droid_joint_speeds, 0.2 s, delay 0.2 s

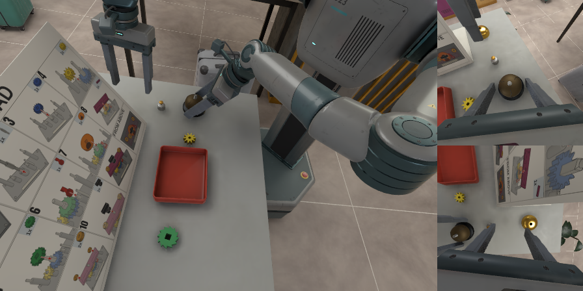R joints 108 53 -110 103 -82 78 -165, 613 -333 90, 6 4 -100, 53 -85 0, 82. L joints 89 3 -102 114 -125 59 -121, 479 -216 23, 25 -50 -83, -89 -45 0, 85. Torso joints 654. Base. Camera 856 138 553, -50 -30 -81, -69 71 16

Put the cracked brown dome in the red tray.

[-0.12, 0.03, 0.01, -0.14, -0.08, -0.16, -0.03, 0.36, 0.14, -0.32, 0.04, -0.59, 0.90, 0.43, -0.56, 0.34, 0.000, 0.000, 0.000, 0.00]
